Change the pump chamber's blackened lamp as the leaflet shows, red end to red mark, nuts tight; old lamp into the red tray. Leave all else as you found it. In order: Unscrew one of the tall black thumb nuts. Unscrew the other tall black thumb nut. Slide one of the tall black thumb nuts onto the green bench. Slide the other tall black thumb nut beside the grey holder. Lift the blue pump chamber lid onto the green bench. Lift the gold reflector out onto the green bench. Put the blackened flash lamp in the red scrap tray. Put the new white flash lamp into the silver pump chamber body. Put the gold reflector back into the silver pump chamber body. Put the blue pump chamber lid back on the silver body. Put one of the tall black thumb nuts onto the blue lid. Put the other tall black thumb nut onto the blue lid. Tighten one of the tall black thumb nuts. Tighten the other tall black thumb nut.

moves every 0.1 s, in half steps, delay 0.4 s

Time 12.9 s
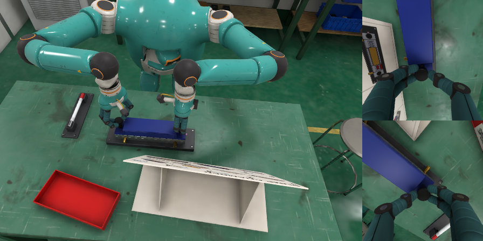C554 R452666365500600500430500429018t500482644i512517646m488517646e388624399 L506666362500600500511500599018t500518645i512484646m488481646e574620389

R503500497500392500500 L503500503501392499500i500516494
R503500497500390500500 L504500504501392499500e503482506
R503500497499390501500 L503500506500390500500
R503500497499390501500e500498500 L501500507500390500500
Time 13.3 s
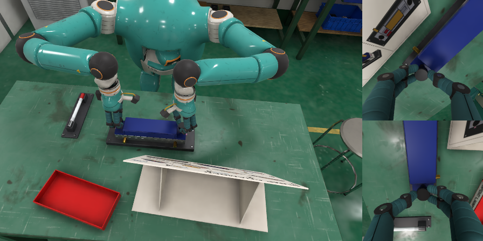C554 R452666365500600500516500401018t500481645i512517646m488517646e388623400 L505666361499600500426500567018t500518645i512484646m488481647e574618390

R504500499500390500500e499484501 L501500507500392500500
R504500499500392500500 L500500508501392499500
R504500499500392500500 L500500508500392500500
R504500499500390500500e503506497 L497500508500392500500
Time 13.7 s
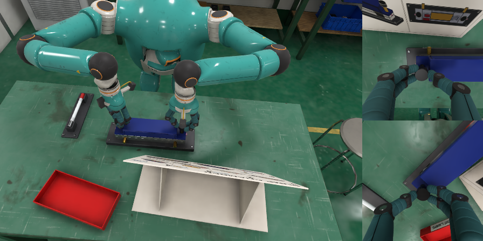C554 R452666364500600500584500446018t500481645i512516646m488516646e388624400 L506665360499600500401499490018t500518645i512484646m488482646e575615391

R503500500500390500500 L497500508501392501500
R503500500500390500500 L496500507501392501500
R504500501500390500500e501486501 L496500507500392500500e499484504
R504500501500390500500 L494500506500392500500i500513495m500518493e496480504
